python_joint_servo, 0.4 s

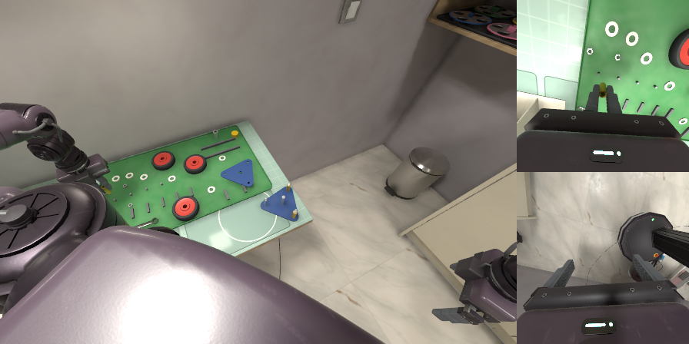R joints 128 67 -136 127 -73 4 69, 364 -290 972, 0 0 -100, -97 25 0, 110. L joints 82 119 -105 90 -68 3 -55, 166 653 896, 1 1 -100, 90 -44 0, 13. Torso joints 770. Base. Head 30 54. Camera 115 39 1472, 51 29 -81, 50 -87 0
right.servo_j([2.226, 1.178, -2.381, 2.221, -1.272, 0.077, 1.207])
right.gripper.move(0.110)
left.servo_j([1.440, 2.076, -1.826, 1.579, -1.188, 0.058, -0.952])
left.gripper.move(0.013)
torso.move(0.770)
base.move(0.000, 0.000, 0.000)
head.move(0.525, 0.943)

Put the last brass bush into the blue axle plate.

right.servo_j([2.226, 1.176, -2.379, 2.222, -1.273, 0.078, 1.209])
left.servo_j([1.324, 2.040, -1.680, 1.847, -1.217, 0.016, -0.655])
left.gripper.move(0.000)
head.move(0.523, 0.942)
